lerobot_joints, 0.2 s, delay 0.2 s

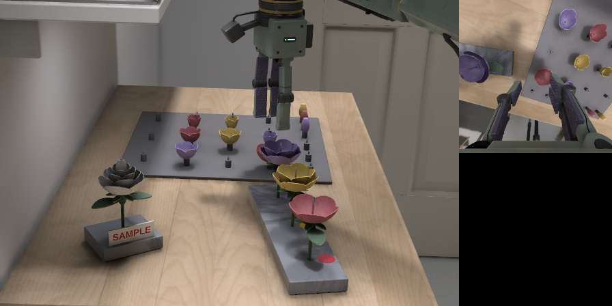R joints -67 112 72 111 63 98 -68, 639 39 958, 0 1 -100, 31 -95 -1, 52. Torso joints 574. Base. Camera 702 1134 1327, 0 -93 -37, -100 -1 3
{"j1.pos": -66.6, "j2.pos": 112.1, "j3.pos": 71.7, "j4.pos": 111.1, "j5.pos": 62.7, "j6.pos": 98.2, "j7.pos": -68.0, "grip.pos": 43, "t1.pos": 574.3, "forward.pos": 0.0, "left.pos": 0.0, "turn_left.pos": 0.0}

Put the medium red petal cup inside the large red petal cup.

{"j1.pos": -64.2, "j2.pos": 109.3, "j3.pos": 75.1, "j4.pos": 114.5, "j5.pos": 66.1, "j6.pos": 94.7, "j7.pos": -70.8, "grip.pos": 43, "t1.pos": 574.4, "forward.pos": 0.0, "left.pos": 0.1, "turn_left.pos": 0.0}
